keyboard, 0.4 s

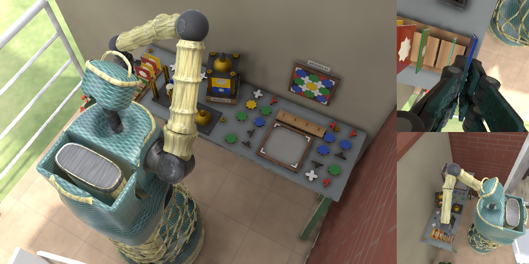R -432 1502 1177, 0 100 1, -50 1 -87, 3. Base. Camera 1678, -5 87 49, 100 6 0

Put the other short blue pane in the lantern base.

> d79 r39 s24 e1 x3
